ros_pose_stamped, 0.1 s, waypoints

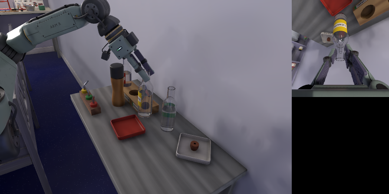R 674 -51 1045, 37 -50 -78, 80 59 -1, 26. Base. Camera 240 -468 1321, 62 59 -52, 70 -71 3
pose: {position: {x: 0.6741, y: -0.0510, z: 1.0449}, orientation: {x: 0.424, y: 0.844, z: -0.150, w: 0.292}}
gripper: {position: 0.0260}
base: {forward: 0.0000, left: 0.0000, turn_left: 0.000}

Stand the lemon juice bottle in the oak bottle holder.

pose: {position: {x: 0.7252, y: 0.0090, z: 1.0538}, orientation: {x: 0.335, y: 0.882, z: -0.117, w: 0.309}}
gripper: {position: 0.0009}
base: {forward: 0.0000, left: 0.0006, turn_left: 0.000}
